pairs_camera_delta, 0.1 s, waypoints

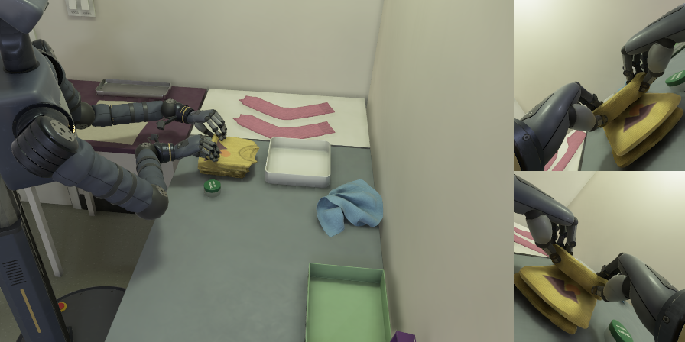R -144 -54 1665, 74 42 52, 63 -71 -32, 3, tips 15 37 126, 22 55 127, 3 55 127, -13 48 122, -27 49 109. L -129 -117 1748, 67 73 11, -56 41 72, 3, tips 16 -37 125, 22 -55 127, 4 -54 128, -13 -48 122, -28 -49 110. Base. Camera 1042, 1 -80 -60

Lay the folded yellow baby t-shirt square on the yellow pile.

R: position x=-4 y=+1 z=+2 rotation rx=+0.0 ry=+0.7 rz=-0.9 grip=-3 thumb thumb_x=+1 thumb_y=+19 thumb_z=-6 index index_x=-2 index_y=-11 index_z=-4 middle middle_x=+1 middle_y=-7 middle_z=-3 ring ring_x=+0 ring_y=-1 ring_z=+0 little little_x=+0 little_y=+1 little_z=+0 | L: position x=-5 y=+1 z=+2 rotation rx=+0.0 ry=+0.8 rz=-0.6 grip=-3 thumb thumb_x=+1 thumb_y=-20 thumb_z=-7 index index_x=-2 index_y=+12 index_z=-4 middle middle_x=+1 middle_y=+9 middle_z=-5 ring ring_x=+0 ring_y=-1 ring_z=+0 little little_x=+0 little_y=-1 little_z=+0 | base forward=+0 left=+0 turn_left=+0.1
